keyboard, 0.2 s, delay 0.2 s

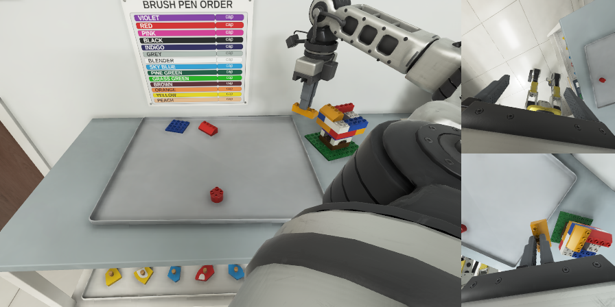R 197 284 533, -1 100 1, 69 0 72, 9. L -359 59 -6, 0 100 0, 60 0 80, 110. Base. Head -53 41. Camera 446, 0 65 76, 100 0 0

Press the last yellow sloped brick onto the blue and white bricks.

R> d53 w8 e8 x8
